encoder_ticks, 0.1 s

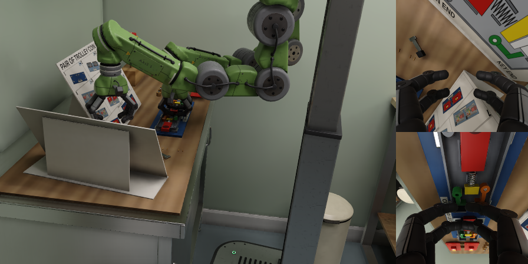R joints -45 -13 78 40 86 164 135, 397 20 41, 4 -37 -93, 99 15 -1, 11, tips 18 -14 131, 18 13 131, -18 5 130, -18 -6 130. L joints 20 -7 83 42 105 164 -54, 492 348 115, 0 0 -100, 76 65 0, 45, tips 18 31 131, 18 -30 131, -18 -30 131, -18 29 130. Torso joints 742. Base. Camera -38 1408 621, 22 -88 -41, -96 -27 6
1532,1901,2941,2503,3029,3919,3584,11,18,-14,131,18,13,131,-18,5,130,-18,-6,130,2276,1969,2991,2527,3246,3919,1434,45,18,31,131,18,-30,131,-18,-30,131,-18,29,130,742,0,0,2048

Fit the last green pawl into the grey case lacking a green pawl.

1531,1901,2940,2504,3029,3918,3584,0,18,-13,131,18,12,130,-18,5,130,-18,-6,130,2276,1970,2990,2527,3246,3919,1433,45,18,30,131,18,-30,131,-18,-29,130,-18,29,130,742,0,0,2048
